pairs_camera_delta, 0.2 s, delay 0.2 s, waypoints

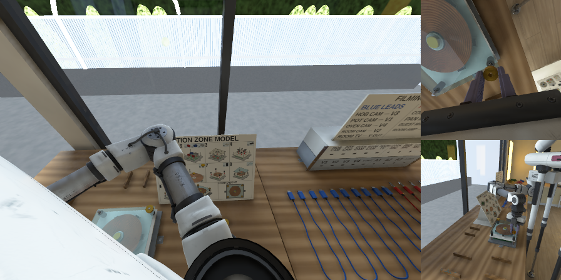R -406 345 378, 0 73 68, -21 67 -72, 27. Base. Camera 631, 0 -73 -68

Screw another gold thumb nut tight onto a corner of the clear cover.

position x=+4 y=+7 z=+5 grip=-27 | base forward=+0 left=+0 turn_left=+0.0
